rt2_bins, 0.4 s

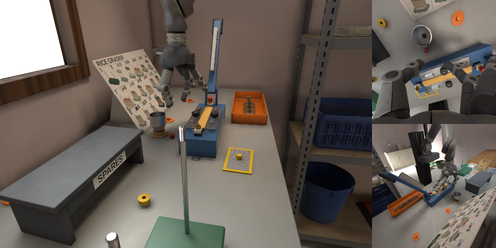R 598 -332 139, 6 -4 -100, -54 -84 0, 49, tips 0 -37 176, 30 125 157, 0 35 178, -30 124 158. Base. Camera 482 397 356, 11 -91 -39, -99 -11 -4

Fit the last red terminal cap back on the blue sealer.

0 139 140 114 133 135 183 172 128 128 128 128 128 128 128 128 128 128 128 128 128 128 128
